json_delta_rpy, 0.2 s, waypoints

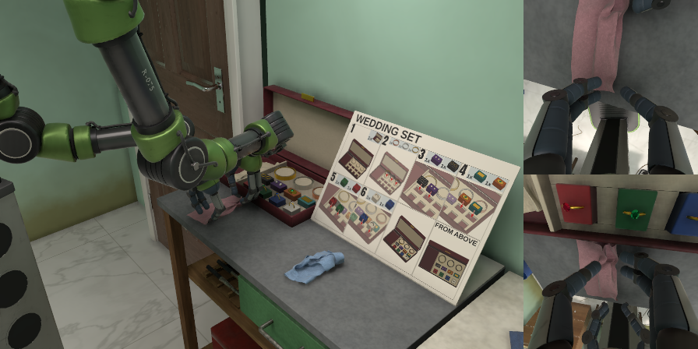R 521 -149 840, -8 18 -98, -21 -96 -16, 26, tips 0 -22 145, 12 21 146, -12 21 146. L 408 -123 842, 20 12 -97, -22 -96 -17, 26, tips 0 22 146, 12 -21 147, -12 -21 147. Camera -424 -798 1514, 75 46 -47, 51 -86 -4

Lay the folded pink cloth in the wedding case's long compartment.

{"right": {"position": {"x": 1.1, "y": 1.1, "z": 11.3}, "rotation": {"roll": -3.9, "pitch": 1.6, "yaw": -0.1}, "thumb": {"thumb_x": 0.0, "thumb_y": -0.5, "thumb_z": 0.3}, "index": {"index_x": 0.0, "index_y": 0.8, "index_z": 0.3}, "middle": {"middle_x": 0.0, "middle_y": 0.8, "middle_z": 0.5}}, "left": {"position": {"x": 0.0, "y": 1.1, "z": 11.0}, "rotation": {"roll": -3.9, "pitch": 1.5, "yaw": -0.1}, "thumb": {"thumb_x": 0.0, "thumb_y": -0.1, "thumb_z": 0.0}, "index": {"index_x": 0.0, "index_y": -1.0, "index_z": 0.2}, "middle": {"middle_x": 0.0, "middle_y": 0.4, "middle_z": -0.4}}}
